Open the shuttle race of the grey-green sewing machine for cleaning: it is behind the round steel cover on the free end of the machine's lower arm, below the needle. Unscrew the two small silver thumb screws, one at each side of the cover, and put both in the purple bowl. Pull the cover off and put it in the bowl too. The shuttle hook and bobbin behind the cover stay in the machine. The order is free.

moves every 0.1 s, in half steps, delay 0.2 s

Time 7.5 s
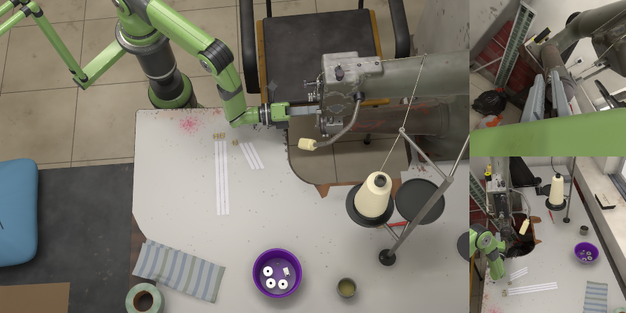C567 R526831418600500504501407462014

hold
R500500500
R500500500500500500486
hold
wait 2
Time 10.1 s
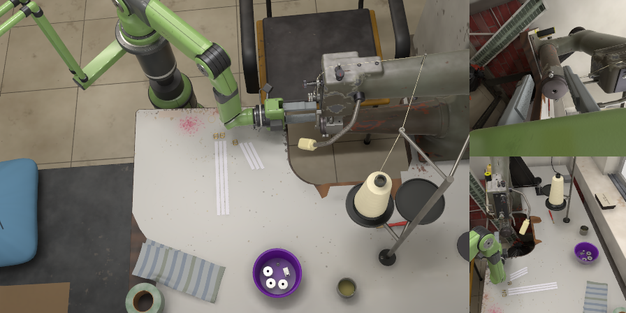C567 R521833417600500504501401484070

R498490470618500505500
R498490470618500505500
R498490470618500505500
R498492472620500505500
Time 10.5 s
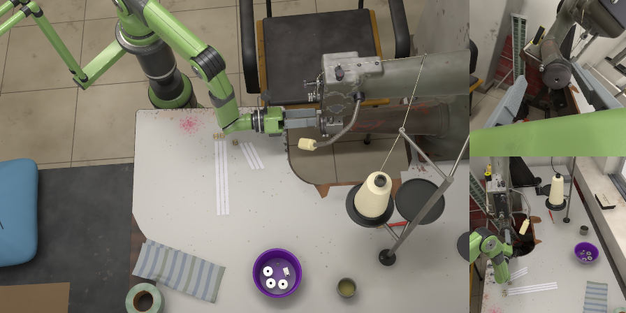C567 R520831411600500504503441419085

R504494476596500503500
R515496489552500502500
R520498497
R518500501502500500500
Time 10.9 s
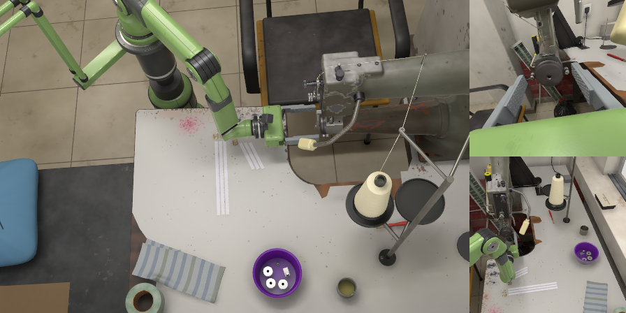C567 R521830407600500504504499400085

R510500497
R505500492
R501512490
R498532494
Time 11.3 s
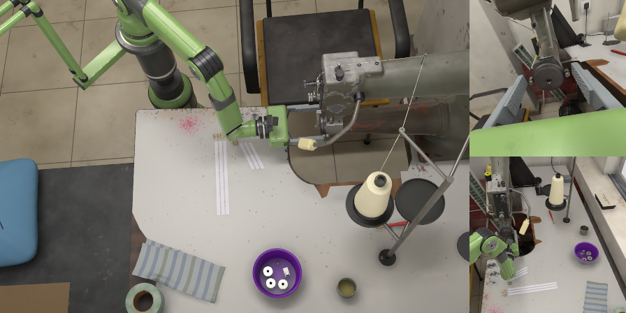C567 R524830406600500504504500400085

R498540500
R499524510
R499498516
R499470514
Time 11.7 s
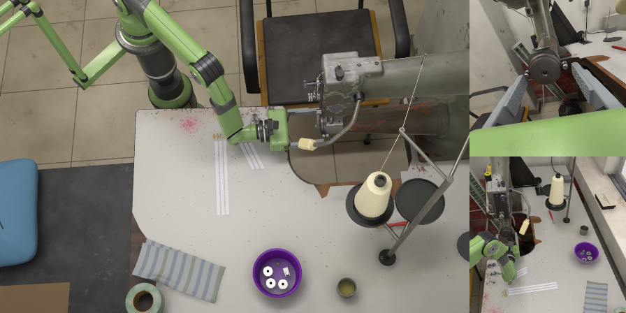C567 R524835407600500504504500400085

R500462500
R503474488
R501502484
R501530488
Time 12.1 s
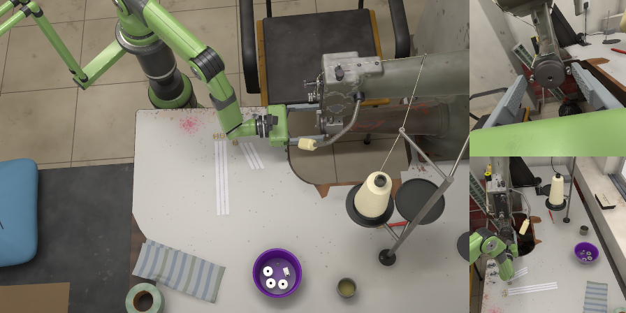C567 R524830407600500504504500400085

R498540500
R499526510
R499498516
R499470514
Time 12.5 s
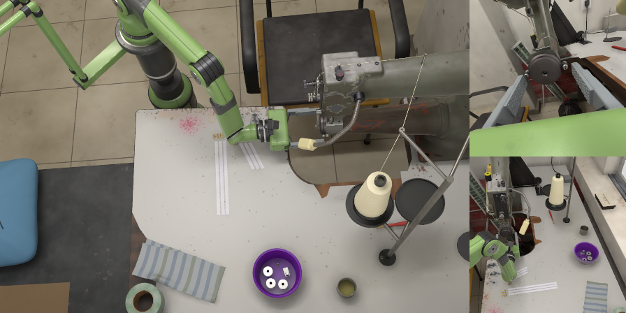C567 R524835407600500504504500400085

R500462500
R501474488
R501502484
R501530488
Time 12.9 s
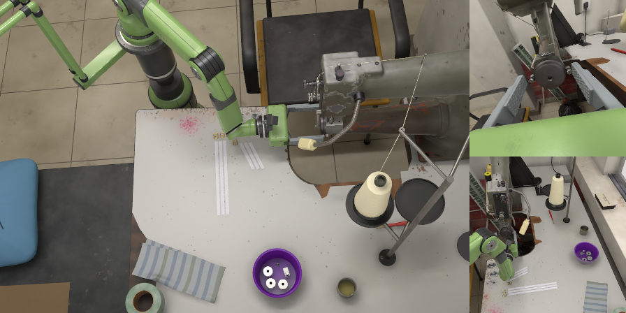C567 R524830407600500504504500400085

R500538500
R499524510
R499498516
R499470514
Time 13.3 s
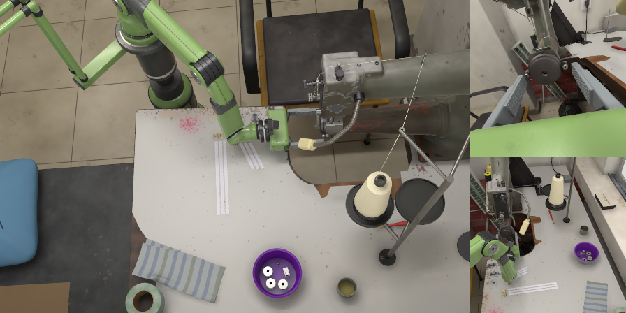C567 R524835407600500504504500400085

R500462500
R501476488
R501504484
R501530488
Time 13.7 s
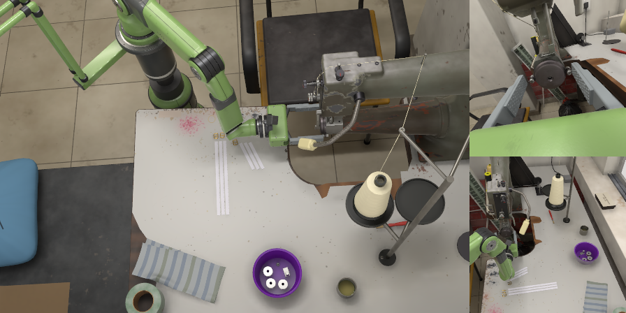C567 R524830407600500504504500400085

R500538500
R499524510
R499498516
R499470514
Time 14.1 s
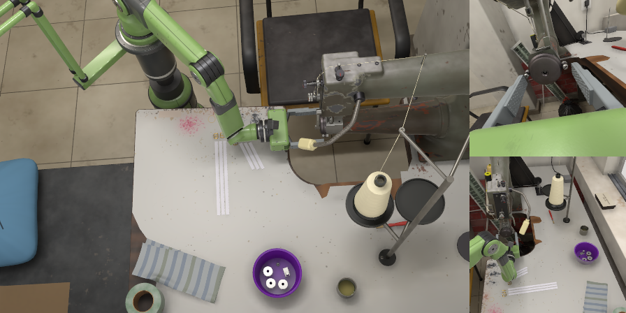C567 R524835407600500504504500400085

R500462500
R503474488
R501502484
R501530488
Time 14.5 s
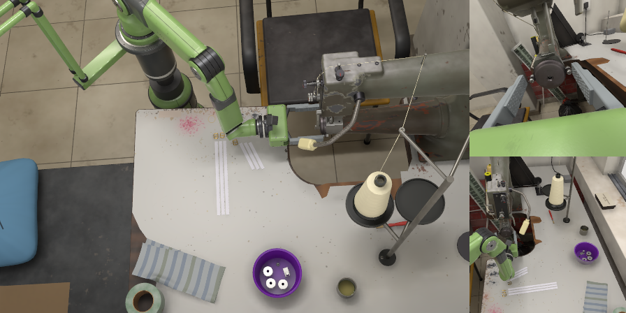C567 R524830407600500504504500400085

R498540500
R499526510
R499498516
R499470512
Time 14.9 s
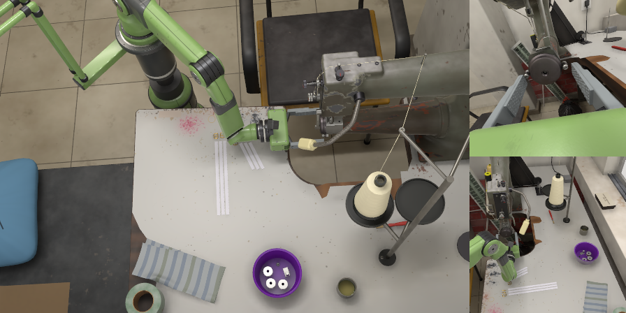C567 R524835407600500504504500400085

R500462500
R501474488
R501502484
R501530488
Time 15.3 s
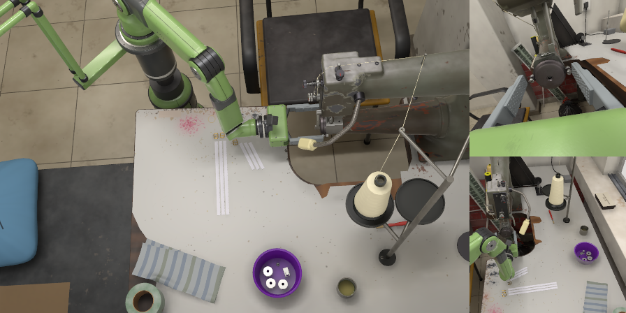C567 R524830407600500504504500400085

R500538500
R499526510
R499498516
R501470514
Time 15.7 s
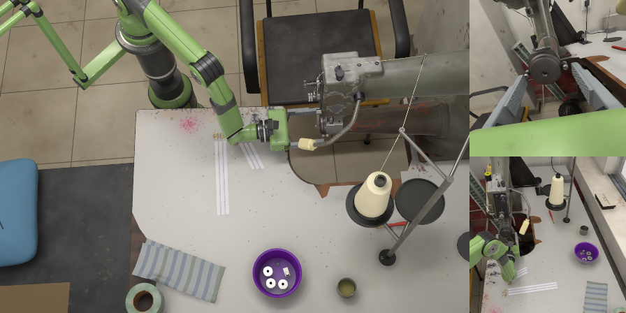C567 R524835407600500504504500400085

R500462500
R501474488
R501502484
R501530488
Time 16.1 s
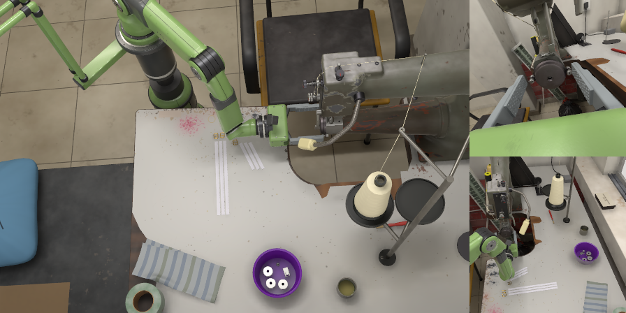C567 R524830407600500504504500400085

R500540500
R497526510
R499498516
R501470514
